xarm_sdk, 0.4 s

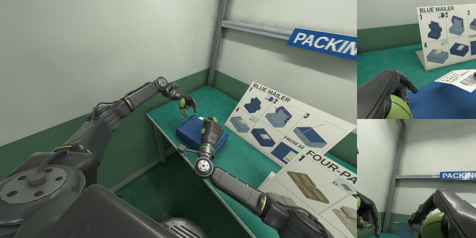R 528 110 190, 84 41 -37, 50 -30 81, 0, tips 14 40 124, 22 49 125, 6 53 125, -10 43 56, -22 42 51. L 596 215 144, -25 -51 -82, -90 44 1, 35, tips 15 -13 124, 15 -81 125, 6 -43 74, -10 -40 66, -21 -39 60. Base. Camera 97 39 627, 63 31 -71, 45 -89 0
right.set_servo_cartesian([528.2, 110.3, 190.3, 114.4, -27.0, 104.3])
right.set_gripper_position(0)
right.move_thumb(14.5, 40.1, 123.9)
right.move_index(22.5, 48.5, 125.0)
right.move_middle(6.3, 53.1, 125.0)
right.move_ring(-10.0, 42.6, 56.2)
right.move_little(-21.9, 41.9, 50.7)
left.set_servo_cartesian([595.6, 215.3, 144.2, 179.5, -34.6, -115.8])
left.set_gripper_position(305)
left.move_thumb(15.2, -12.6, 124.5)
left.move_index(15.0, -80.8, 125.3)
left.move_middle(6.5, -43.4, 74.0)
left.move_ring(-9.8, -40.2, 66.4)
left.move_little(-21.3, -38.7, 59.7)
base.move(0.0, 0.0, 0.0)

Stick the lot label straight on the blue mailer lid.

right.set_servo_cartesian([527.4, 121.1, 172.4, 114.3, -27.1, 104.4])
right.move_thumb(17.4, 57.7, 116.9)
right.move_index(21.7, 43.9, 122.2)
right.move_middle(5.8, 47.6, 122.4)
right.move_ring(-10.1, 42.4, 56.1)
right.move_little(-21.4, 41.4, 51.0)
left.set_servo_cartesian([595.7, 214.7, 144.4, 179.5, -34.6, -115.8])
left.set_gripper_position(303)
left.move_thumb(15.3, -12.6, 124.5)
left.move_index(15.1, -80.8, 125.3)
left.move_middle(6.5, -43.4, 74.1)
left.move_ring(-9.8, -40.4, 66.3)
left.move_little(-20.6, -38.8, 59.0)
base.move(0.0, 0.1, 0.0)
